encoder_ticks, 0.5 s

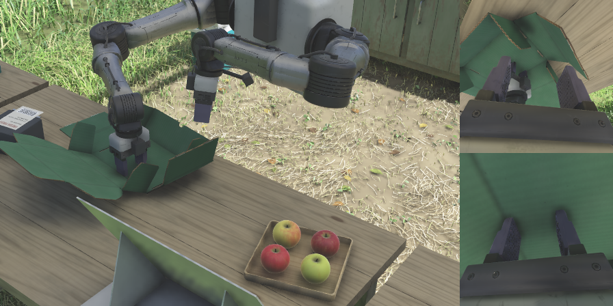R joints 80 21 -93 88 81 -84 -22, 544 -49 815, 0 0 -100, -100 -1 0, 50. L joints 107 36 -95 124 95 -86 41, 424 106 999, 15 0 -99, 71 69 11, 65. Torso joints 232. Base. Camera 1420 1267 1846, -58 -62 -54, -74 68 1
2963,2283,993,3052,2972,1096,1796,50,3261,2458,972,3455,3132,1067,2513,65,232,0,0,2048

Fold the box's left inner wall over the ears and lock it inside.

2962,2276,995,3029,2974,1097,1779,36,3239,2313,965,3463,3106,1088,2440,64,233,0,0,2048
